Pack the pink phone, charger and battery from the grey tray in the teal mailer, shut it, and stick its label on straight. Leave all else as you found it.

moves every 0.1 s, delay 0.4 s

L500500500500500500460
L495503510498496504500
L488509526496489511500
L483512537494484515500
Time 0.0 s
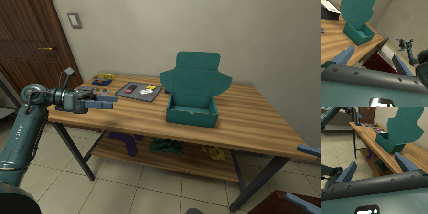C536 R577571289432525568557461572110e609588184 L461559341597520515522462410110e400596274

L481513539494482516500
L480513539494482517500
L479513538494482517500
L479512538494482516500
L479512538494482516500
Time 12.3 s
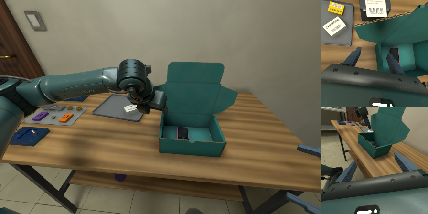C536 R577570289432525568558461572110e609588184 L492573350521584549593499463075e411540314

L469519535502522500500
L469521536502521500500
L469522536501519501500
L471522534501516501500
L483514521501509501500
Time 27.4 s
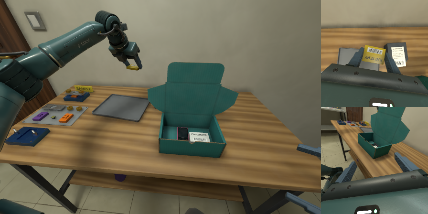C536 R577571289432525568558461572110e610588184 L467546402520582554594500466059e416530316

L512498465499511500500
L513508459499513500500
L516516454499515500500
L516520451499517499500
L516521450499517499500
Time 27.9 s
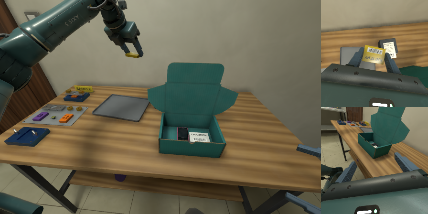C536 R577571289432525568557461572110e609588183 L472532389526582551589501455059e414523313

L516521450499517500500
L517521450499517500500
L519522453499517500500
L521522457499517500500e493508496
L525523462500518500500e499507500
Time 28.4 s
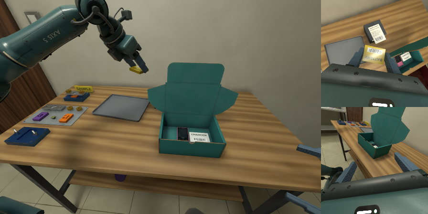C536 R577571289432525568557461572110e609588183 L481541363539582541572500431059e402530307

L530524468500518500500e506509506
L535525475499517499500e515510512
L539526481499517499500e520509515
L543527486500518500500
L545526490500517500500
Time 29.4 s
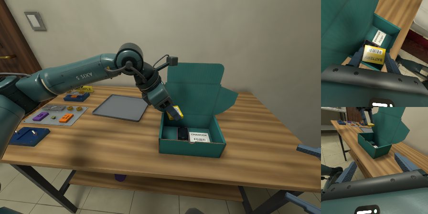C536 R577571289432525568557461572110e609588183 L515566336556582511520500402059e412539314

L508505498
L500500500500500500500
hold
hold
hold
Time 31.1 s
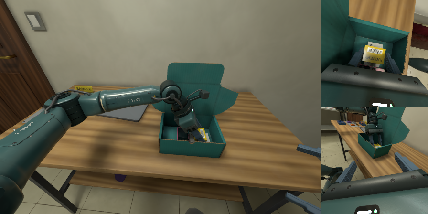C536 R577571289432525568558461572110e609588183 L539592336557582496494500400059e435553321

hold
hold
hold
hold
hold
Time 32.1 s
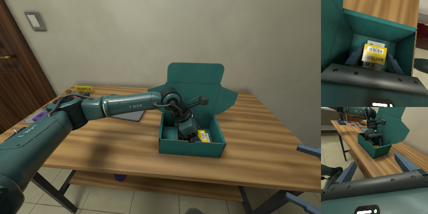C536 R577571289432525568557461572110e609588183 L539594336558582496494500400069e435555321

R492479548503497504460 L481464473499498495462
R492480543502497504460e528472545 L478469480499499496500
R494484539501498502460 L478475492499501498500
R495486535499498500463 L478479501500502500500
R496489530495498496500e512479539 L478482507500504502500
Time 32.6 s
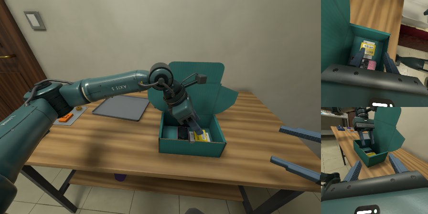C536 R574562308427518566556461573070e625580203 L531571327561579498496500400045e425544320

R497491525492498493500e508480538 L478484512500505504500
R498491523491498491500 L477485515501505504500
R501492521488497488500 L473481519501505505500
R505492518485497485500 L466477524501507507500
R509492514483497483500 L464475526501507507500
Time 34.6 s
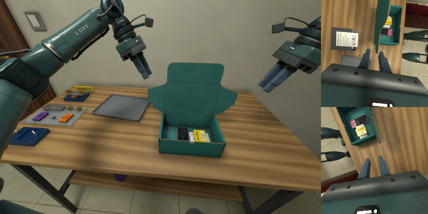C536 R582546341467594507522500598024e615534275 L488543361546588490478500402025e420530317

B473474545
B474476544
B480482534
R500501501 B490491517
hold
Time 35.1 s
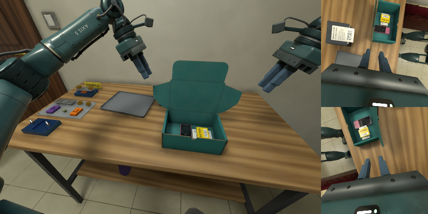C536 R582546341466594507522500598024e615534275 L488543361546588490478500402025e420530317

hold
hold
hold
hold
hold
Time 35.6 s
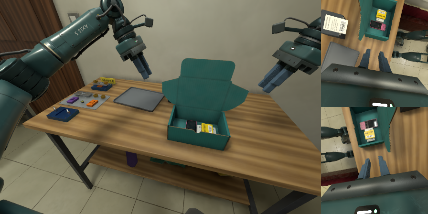C536 R582546341466594507522500598024e615534274 L488543361546588490478500402025e419530317

R502502514e494491504 L509508514
R505503528500500501500e485482512 L518516527
R509502535e477479518 L522521533500501501500
R511500532500500499500 L519518531
R507499520 L512510519
L504504507
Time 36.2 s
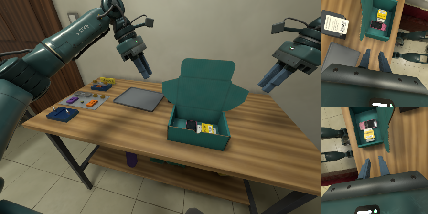C536 R583546345466594508522500598024e612530277 L491545365546588490478500402025e425530319

L500500501
L500499500500500500500
hold
hold
R492511500 L506510497
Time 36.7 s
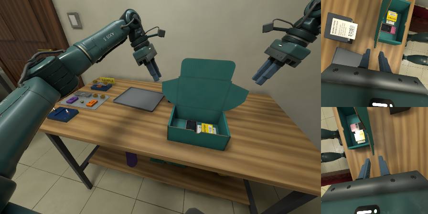C536 R586547355466594507522500598024e604525283 L497552376545588490478500403025e436530322

R484523500 L512520494
R484530501 L514525495
R488528502500501500496 L512522496500500499496
R492521501 L509517497
R495513501500500500496 L506512498500500500496
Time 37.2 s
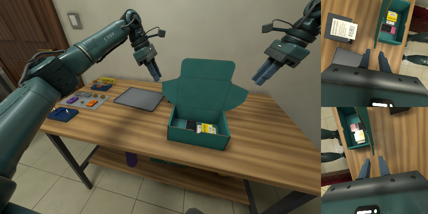C536 R583550355467594507522500598024e606529282 L499554375545589489478500403025e436532322

R498506501500500500496 L503506499
R499502500500500500496 L502502500500500500496
R499501500500500500496
R500500500500500500496 L500500500500500500497
R500500500500500500497
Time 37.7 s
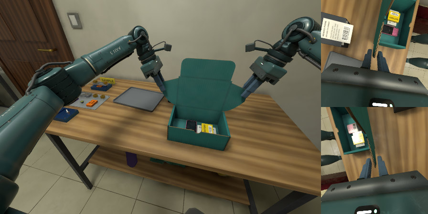C536 R579561356467594508523500597019e608534282 L503563373546588489478500402017e435537322

R500500500500500500497 L500500500500500500497
hold
R500500500500500500497 L500500500500500500497
hold
hold
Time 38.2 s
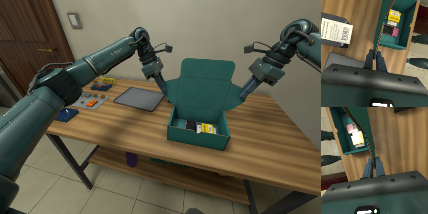C536 R578561356467594508523500597009e607535282 L504564373545588490478500402010e435537322

R500500500
hold
R500500500500500500505 L500500500500500500505
hold
hold
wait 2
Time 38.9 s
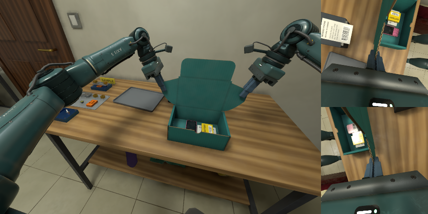C536 R578561356467594507523500597002e607535282 L504564374546588490478500402002e435537322

R499500497500506500500 L499500496500494500500
R498499494500514500500 L498500492500486499500
R497499491501520500500 L499499489500480499500
R496499490500524501500 L500499487500476499500
R494500489500528501500 L501499485500473499500
R491499489500530501500 L503499485499471499500
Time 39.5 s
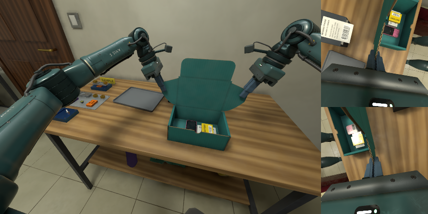C536 R578561355468594511532500595002e610535280 L503564372546588494488500401002e431538321

R490500490500530501500 L505499485499470499500
R489500491499530501500 L507499485499470499500
R487500492499530501500 L508499485500470499500
R486500494500530501500 L510499487500470499500
R486501495500530500500 L512500488501470499500
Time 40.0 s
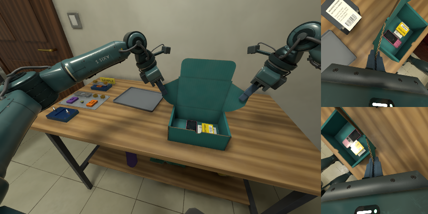C536 R575561350476594525570499571002e617537273 L504564366544588515532500405002e421538319

R485501495501530500500 L513500488501471498500e517487504
R485501496503528501500 L513501489503473497500
R485502496504525501500 L513501490504475497500
R486504496506523500500 L512503490506477496500
R487505496508520500500 L511504491508480495500
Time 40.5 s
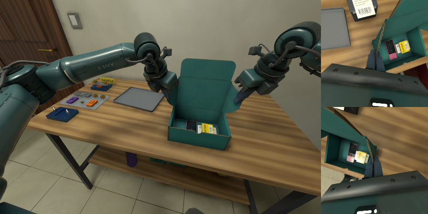C536 R568561346495593536599499516002e617535272 L509564358527588539582501442002e423532319

R489506494510516500500e498499502 L509506491510484495500
R490508493512512499500e502502499 L508507491511488494500
R492509493513508499500e504504497 L506508491513493494500
R493510493513504498500 L504509492513496494500
R495510493513501497500 L503509492513499495505
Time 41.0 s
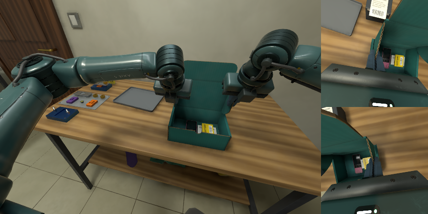C536 R563563343511588546597500477002e615534275 L514566354512581557598500479002e432529321

R496510493513499497500 L502509493513501496500
R496510494512499497500 L502509493512502496500
R496510495511498497500 L502508494511503496500
R497510496510497496500 L501508495511504498500
R498510496509495495500 L500508496510506499500
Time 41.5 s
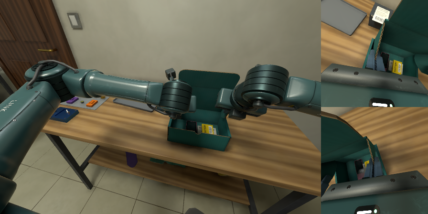C536 R560568339520574565594505466002e617536273 L515571350510564576599496491002e436532322

R499509497508494494500 L500507497510507500500e494502500
R500507498507493494500 L500505497509507501500
R499504499 L501503497
L502501498502504500500
R498501501
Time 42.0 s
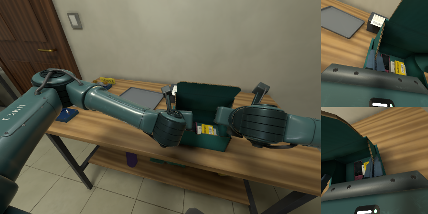C536 R560573336522556580595505471002e620543270 L513576349515545588599496485003e435537322

R498501501500498499500
hold
R498501502
R498501502500499499522
hold
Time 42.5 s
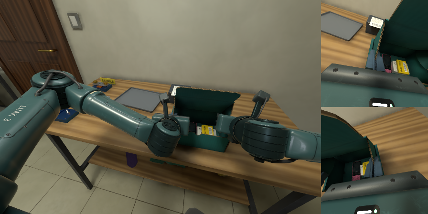C536 R560574335521553582596503474002e621544268 L513577348517541590598498482003e434538322

hold
hold
R500499499499499500500
R498492490
R495483480499497499540
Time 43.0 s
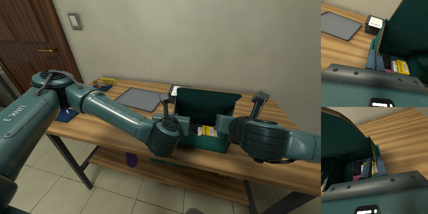C536 R560575336521553582597502474024e621544269 L513577348518541589598498481002e434538322

R495475479497492498540
R497470483494486496540 L500500501
R499466487491480495533
R500463489489477495500
R501462490489476495500
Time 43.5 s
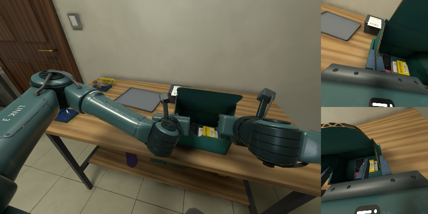C536 R558570330518554582598501478034e622542268 L513577348519541589598498480002e434538322

R500463490489475494500
R502464493489475494500
R505466499490475495500
R510471511491475495500e496491503
R513476522491474494500e491491514
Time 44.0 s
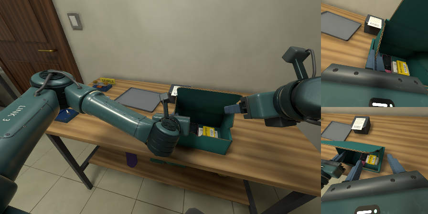C536 R558549323490569572597491522072e630530252 L513577348519541589598498480002e434538322

R510482529492474494500
R502487531493475495500
R486496528494476496500
R470502523495477497500
R457507518495478498500
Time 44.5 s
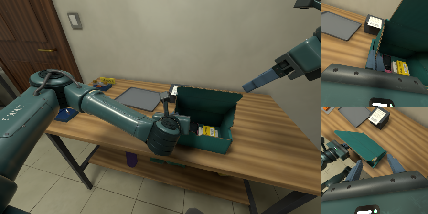C536 R563533330468582548575490566072e626524257 L514576348519541589598498480002e434537322

R450509515495478499500
R447511514495478499500
R450510513496480499500
R469506508498488499500
R490502503
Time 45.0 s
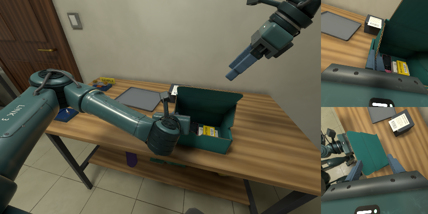C536 R546534341456587522539497592072e610522277 L514576348519541589598498480002e434537322

hold
R501500500
hold
hold
hold
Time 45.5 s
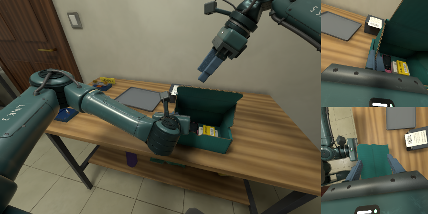C536 R532536345454588510521500598072e597522286 L513576348519541589598498480002e434537322

hold
R502509497500502500500
R503518494500504500500
R500521490
R497520488
R497523488500501500500
R498527491
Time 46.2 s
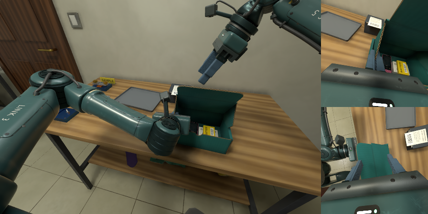C536 R533540344455588511524500597072e600524285 L513576348519541589598498480002e434537322

R499528496
R500527501 L500499500
R502524507
R503522510500500499496e500507501
R503519511e499504501
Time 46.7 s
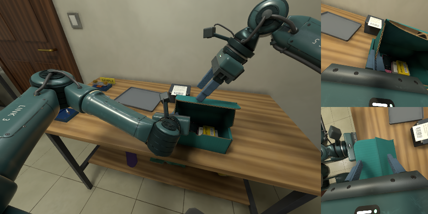C536 R531552338454588512526500597072e606531282 L513577348519541589598498480002e434537322

R503516511501500500488 L500500499500500499500
R503512510
R502510509501500499490
R502508507
R501508504
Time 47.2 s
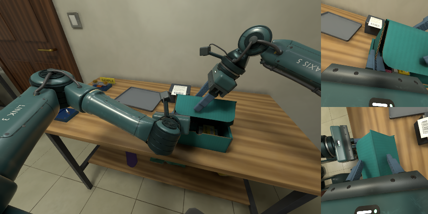C536 R532561341455588511525501597064e606533282 L513576348518541589598499481002e434537322

R501506503499500500500
hold
R500504501
hold
L501499499499501499510
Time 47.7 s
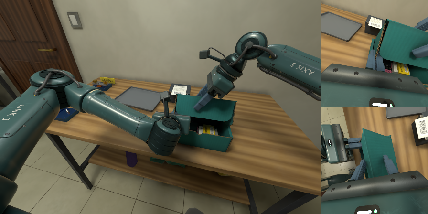C536 R533563345454588512525500597051e606535283 L513576348518541590598499481002e434537322

L501499499499501499509
hold
hold
L500499498e500497500
L498495490e502487500
R499504500 L495490481e505478499
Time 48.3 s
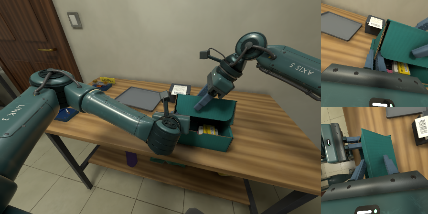C536 R533564345454588512525500597051e606535283 L513576348519541589598498481011e434537322

R499506498503500499500 L493486475501503503500e506468496
R499509496507500498500 L493481477502506506525e500466494
R498513494512500497500 L495475487505512510500e486469491
R497517492516500495500 L496473497507517514500e472472487
R497520491519500494500 L497472502508520517500e465473483
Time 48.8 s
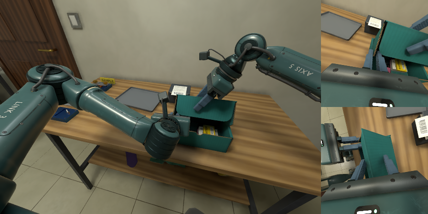C536 R533564345455588513525499597051e606536283 L512574342519541589598498480011e436529321

R497521491521499495500 L498472503508521517500e462476480
R498521493520499495500 L498476506508521517500
R498519494517499496521 L497481511508521516500
R496512493503499499500 L495487518508520516500
R493506492489498501500 L493494524508520516500
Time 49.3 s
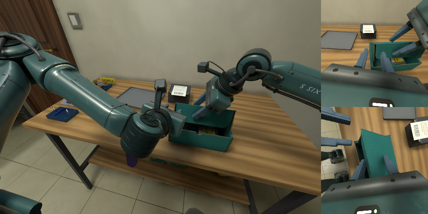C536 R532570341461585535525473593051e613538277 L510561338533538586589520458036e426516316

R493503493480498503500 L492503532509521516500
R495504492477499505500 L491510539509522516500
R498504494478500506500 L493517543509521515500e489512497
R499506496480500505500 L496520544509520514500e498514505
R499508498484500504500 L502524543508519512500e510507511
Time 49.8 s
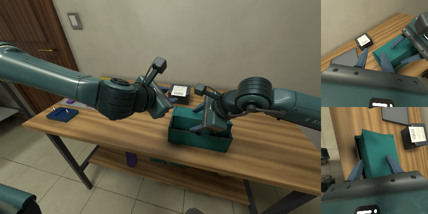C536 R531577338463580547522458588071e616541274 L508552345552540575557550434036e407512305

R500509499489500503500 L509525540507517510500e526493515
R500509500494500501500 L518528537506515509500e544481519
R500508500 L524530535505513507500e564471519
R500506501499500500500 L526528533504512506500e570479517
R500502501 L524524530504510505500e556500516
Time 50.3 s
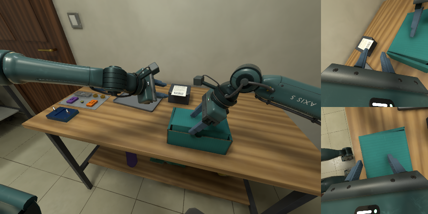C536 R529579335455588516523494597072e612542279 L505561368566546559514570430036e404516304

R500488501 L517519517502508504500e532510512
R501474501 L509511507e513508506
R505468503501503500500 Le503503502
R511472506501507501460
R520484511501512502460
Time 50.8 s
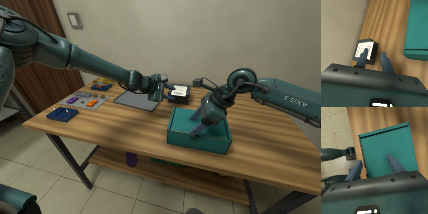C536 R529581335454588511523500597072e610543280 L516574387573550547489576436036e433508314

R526494515502516503460
R530499518502518503460
R531500518502518504466
R531500518502518504500
R531500517502519503500
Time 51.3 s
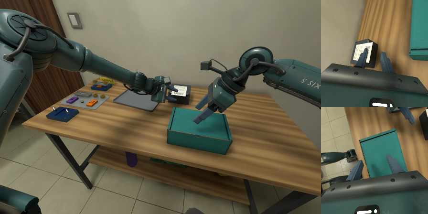C536 R535568338454587518536499593058e614538276 L518577389573550546486577437036e436510316

R531500517502519503500
R529500516502517503500
R519501511501511502500
hold
hold
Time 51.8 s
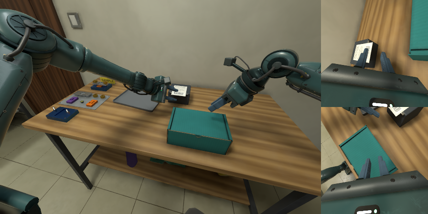C536 R552568348459583536565499576020e620539269 L518577389573550546486577437036e436510316

hold
L504504508
L508507516
R500500500 L509509519
L508508518500499501500
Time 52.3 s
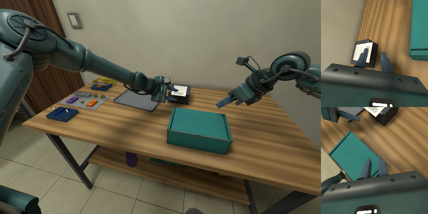C536 R558569352462582543575500566020e621539268 L518577389573550546486577437036e436510316

L506507518
L505504517500499500496
L503500513
L502496508500500500496
L501493504
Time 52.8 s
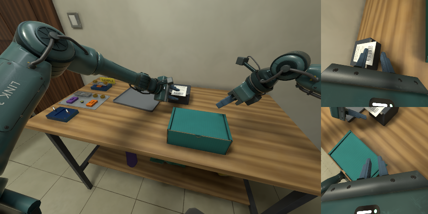C536 R558568351462582543575500567020e621539268 L522580396573551546486577437036e443515318

L501491503500500500496
L500494501
L500497500500500500496
hold
L500500501500500500496
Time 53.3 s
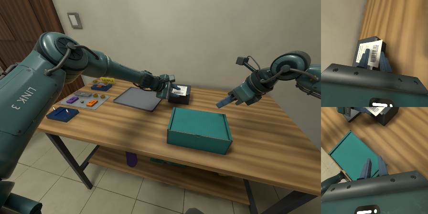C536 R558568351462582543575500567020e621539268 L523579402573551546486577437029e447518320

hold
L500500500500500500496
hold
L500500500500500500497
hold
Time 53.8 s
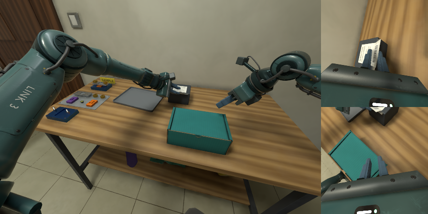C536 R558568351462582543575500567020e621539268 L523577402573551546486577437017e447517319

L500501500500500500497
L500500500
L500500500500500500497
hold
hold
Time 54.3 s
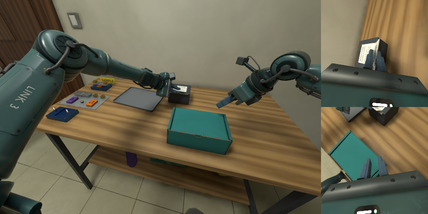C536 R558569351462582543575500567020e621539268 L523577402573551546486576437005e447518319

L500493502
L501486506
L502480509
L502480510
L502475509
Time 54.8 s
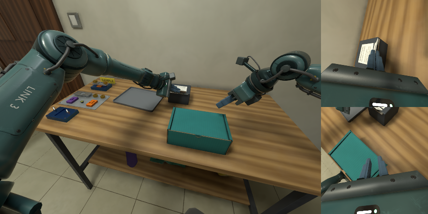C536 R558568351462582543575500567020e621539268 L523577402573551546486577437000e447518319

L502471507500499500500
L503469502
L503471492
L506480473
L508490456
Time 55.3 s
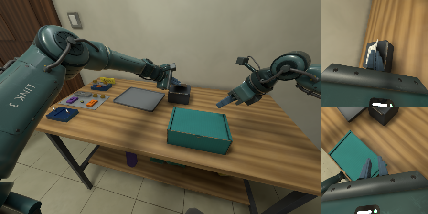C536 R558569351462582543575500567020e621539268 L524567406573551546486577437000e450515319

L510496446
L510497444
L510498443500501500500e488475482
L510499444e488481484
L511499444500501500500e486489489
